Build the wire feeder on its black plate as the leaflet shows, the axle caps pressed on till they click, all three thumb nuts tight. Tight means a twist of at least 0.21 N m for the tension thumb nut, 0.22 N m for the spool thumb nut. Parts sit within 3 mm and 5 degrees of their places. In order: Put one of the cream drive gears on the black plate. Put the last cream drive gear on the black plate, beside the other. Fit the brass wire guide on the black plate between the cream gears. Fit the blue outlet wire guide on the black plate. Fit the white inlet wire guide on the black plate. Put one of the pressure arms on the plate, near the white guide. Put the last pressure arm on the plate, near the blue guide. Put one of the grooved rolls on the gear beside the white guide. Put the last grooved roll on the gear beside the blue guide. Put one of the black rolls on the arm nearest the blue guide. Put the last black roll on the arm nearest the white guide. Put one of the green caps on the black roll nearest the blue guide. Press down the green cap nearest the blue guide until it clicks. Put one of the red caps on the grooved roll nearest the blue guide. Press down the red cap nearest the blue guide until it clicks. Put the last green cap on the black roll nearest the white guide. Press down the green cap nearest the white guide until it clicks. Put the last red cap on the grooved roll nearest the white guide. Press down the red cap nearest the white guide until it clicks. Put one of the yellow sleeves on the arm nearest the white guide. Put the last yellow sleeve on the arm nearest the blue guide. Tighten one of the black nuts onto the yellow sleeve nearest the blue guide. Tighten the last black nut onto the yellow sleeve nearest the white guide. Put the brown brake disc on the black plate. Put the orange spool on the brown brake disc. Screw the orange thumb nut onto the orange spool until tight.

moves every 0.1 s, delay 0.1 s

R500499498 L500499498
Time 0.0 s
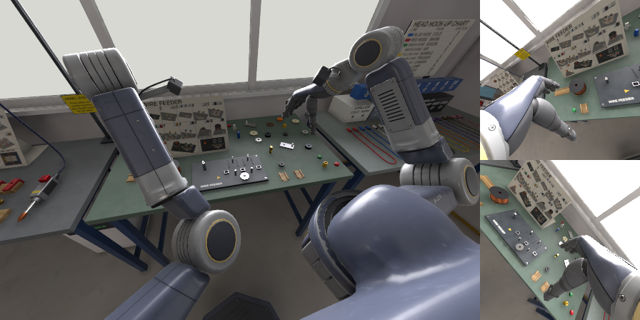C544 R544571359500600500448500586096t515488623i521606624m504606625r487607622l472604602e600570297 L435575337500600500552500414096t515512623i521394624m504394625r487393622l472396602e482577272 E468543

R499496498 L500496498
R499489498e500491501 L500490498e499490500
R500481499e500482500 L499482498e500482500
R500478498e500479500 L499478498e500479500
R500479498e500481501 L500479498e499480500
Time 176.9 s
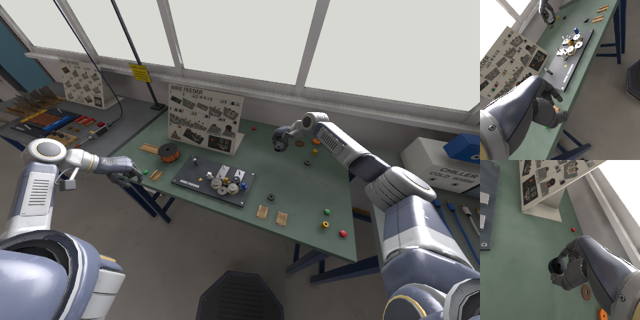C549 R544640385501600501445500583019t515523624i516570625m507543564r490541557l479541552e589587292 L397631329500600500416500446011t514472624i515434625m506457574r490460566l479460559e384607247 E506549

R453500477500485500500t503521495m500501499r500502499
R454500477500485501500
R454499478500486501500e484502508
R454499478500486500500e482499509
R454499478500485500500e479500510
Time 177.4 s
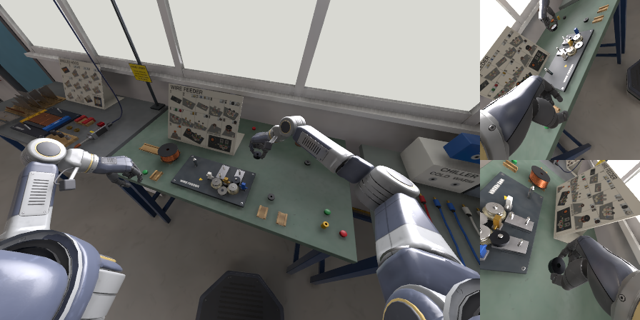C549 R515640372500600500422500563020t515523624i516571625m507545563r490543556l478542550e583589294 L397631329500600500416500446011t514472624i515434625m506457574r490460566l479460559e384607247 E506549

R454500478499485501500e477500510
R454499478500486501500
R454499478500486500500
R455501478500486500500
R461506481500488501500
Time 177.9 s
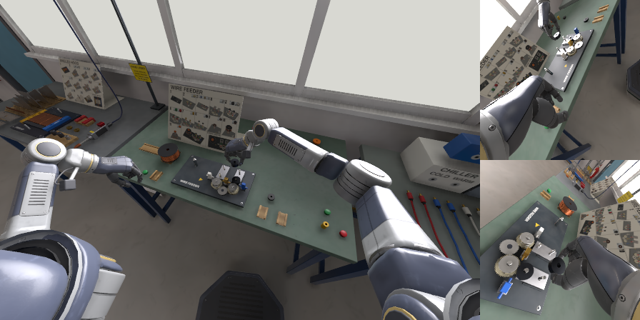C549 R491640361500600500409500541020t515523624i516571625m507545563r490543556l478542550e570589299 L397631329500600500416500446011t514472624i515434625m506457574r490460566l479460559e384607247 E506549

R470511484500490501500
R482513490500494501500e485503501
R493513495e492503500
R499507498
hold
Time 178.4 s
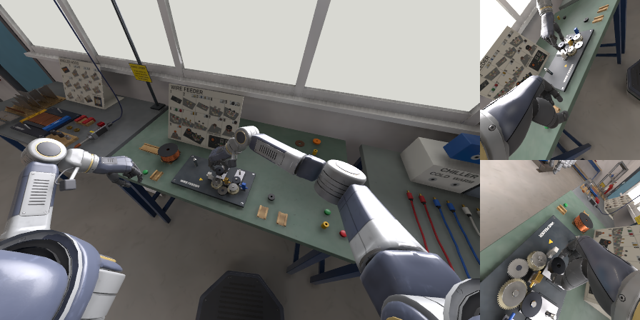C549 R474647354500600500403500524020t515523624i516571625m507545563r490543556l478542550e560591301 L397631329500600500416500446011t514472624i515434625m506457574r490460566l479460559e384607247 E506549

hold
hold
R502499500
R502500500
R502501500
R501503500
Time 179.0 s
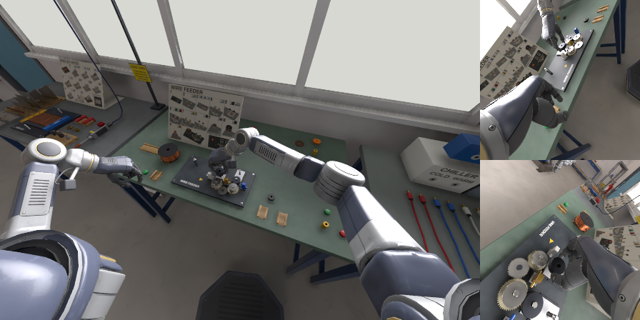C549 R474647354499600500403500524020t515523624i516571625m507545563r490543556l478542550e560592301 L397631329500600500416500446011t514472624i515434625m506457574r490460566l479460559e384607247 E506549

R501504499
R501504498
R501504499
R501504499
R501504498
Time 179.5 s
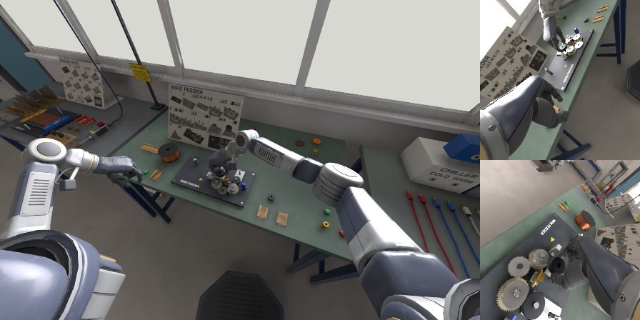C549 R474650354499600500403500524020t515523624i516571625m507545563r490543556l478542550e559593300 L397631329500600500416500446011t514472624i515434625m506457574r490460566l479460559e384607247 E506549

R501504498
R501504499
R501504499
R501505499t501510498i501490498
R501505499t499500500i500499500
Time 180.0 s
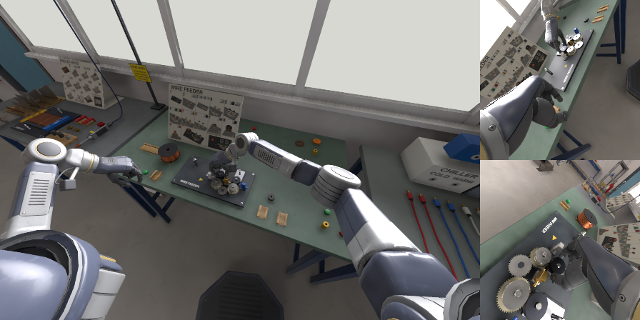C549 R474653354499600500403500524020t515523624i516571625m507545563r490543556l478542550e558594300 L397631329500600500416500446011t514472624i515434625m506457574r490460566l479460559e384607247 E506549

R501503498t500498500i500501500
Rt500497500i500503500
R501500499t500497500i500504500
Rt500495500i500505500m500499503r500499502l500499501
Ri500503500m500499507r500496504l501498505
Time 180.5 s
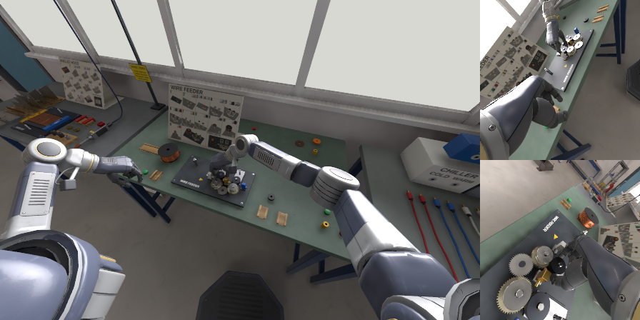C549 R475655354500600500403500524025t515520624i515574625m507545563r490543556l478542550e558595299 L397631329500600500416500446011t514472624i515434625m506457574r490460566l479460559e384607247 E506549

Rm500498507r500499505l500498504
R501491499t500499500m500499507r500499503l501498506
R501478499m500500505r500501504
R507469496l501499504
R519466492500501499500r500501503l500500502e525486501
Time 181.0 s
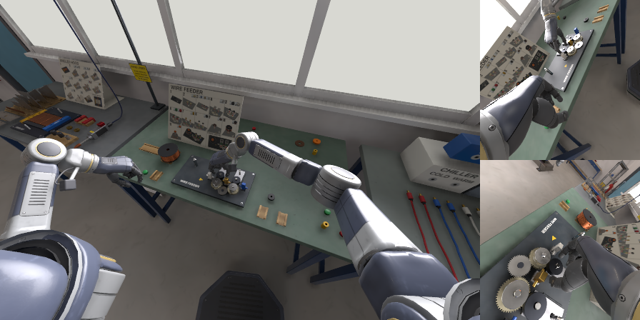C549 R474650354499600500403499524029t515516624i515577625m507543572r490541561l479539557e559593300 L397631329500600500416500446011t514472624i515434625m506457574r490460566l479460559e384607247 E506549

R533474487500503499500t500505500i500495500m500500501r500499503l500500502e537490496
R544488483500504500500l500500501e545500487
R549498481500504500500t500505500i500495500e546507480
R550501481499505500500e544507476
R550501481499505500500t501509498i501491498m500500498r500500498l500501498
